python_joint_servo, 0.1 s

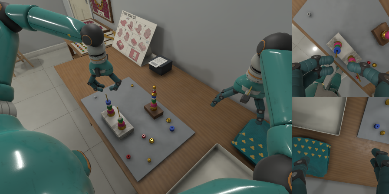R joints 117 71 -66 68 97 -107 -65, 595 -343 224, 0 1 -100, 0 100 1, 126, tips 0 -75 146, 12 74 147, -12 74 147. L joints 151 68 -103 116 -59 80 10, 423 127 202, 0 0 -100, 50 -87 0, 24, tips 0 21 129, 12 -20 131, -12 -20 131. Torso joints 385. Base. Camera 135 -301 642, 56 43 -71, 59 -80 -2
right.servo_j([2.043, 1.247, -1.159, 1.181, 1.694, -1.875, -1.135])
right.gripper.move(0.126)
right.move_thumb(0.000, -0.075, 0.146)
right.move_index(0.012, 0.074, 0.147)
right.move_middle(-0.012, 0.074, 0.147)
left.servo_j([2.628, 1.189, -1.797, 2.016, -1.027, 1.389, 0.177])
left.gripper.move(0.024)
left.move_thumb(0.000, 0.021, 0.129)
left.move_index(0.012, -0.020, 0.131)
left.move_middle(-0.012, -0.020, 0.131)
torso.move(0.385)
base.move(0.000, 0.000, 0.000)

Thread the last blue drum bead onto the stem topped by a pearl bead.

right.servo_j([2.043, 1.247, -1.159, 1.179, 1.694, -1.875, -1.137])
left.servo_j([2.591, 1.037, -1.774, 1.904, -1.027, 1.366, 0.208])
